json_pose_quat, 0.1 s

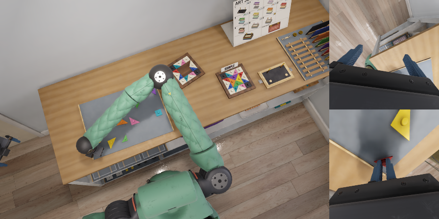R 458 288 826, 0 0 -100, -64 -77 0, 11. L 559 631 1044, 0 0 -100, 74 -67 0, 110. Camera 102 7 2222, 30 -12 -95, -38 -92 -1
{"right": {"position": [0.458, 0.288, 0.826], "rotation": [0.002, 0.940, -0.342, 0.000], "gripper": 0.011}, "left": {"position": [0.559, 0.631, 1.044], "rotation": [0.001, -0.914, -0.406, 0.000], "gripper": 0.110}}

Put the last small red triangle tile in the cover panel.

{"right": {"position": [0.458, 0.288, 0.827], "rotation": [0.001, 0.940, -0.342, 0.000], "gripper": 0.000}, "left": {"position": [0.558, 0.631, 1.044], "rotation": [0.000, -0.914, -0.405, 0.000]}}
